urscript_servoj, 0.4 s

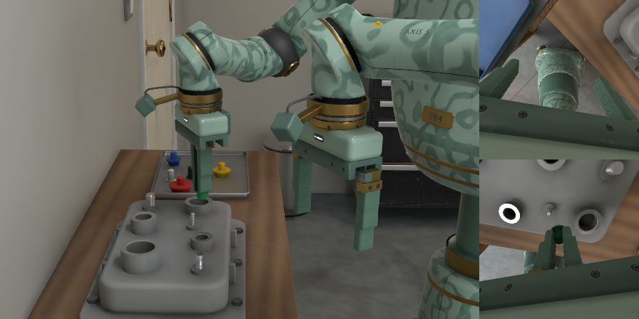R joints 27 31 -36 101 89 -131 90, 407 -233 133, -2 0 -100, -9 -100 0, 12. L joints 71 28 -90 103 102 -102 108, 397 90 190, 0 0 -100, 0 -100 0, 110. Torso joints 513. Base. Camera 868 689 525, -47 -82 -33, -87 49 1
servoj([0.4794, 0.5483, -0.6234, 1.7601, 1.5496, -2.2795, 1.5638]) # right
rq_move(227) # right
servoj([1.2436, 0.4851, -1.5722, 1.7967, 1.7857, -1.7876, 1.8840]) # left
rq_move(0) # left
set_torso([0.513])
set_base([0.000, 0.000, 0.0000])

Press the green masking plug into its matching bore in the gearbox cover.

servoj([0.6113, 0.3516, -0.7087, 1.5623, 1.4613, -2.2755, 1.5870]) # right
rq_move(255) # right
set_base([0.000, 0.000, 0.0002])
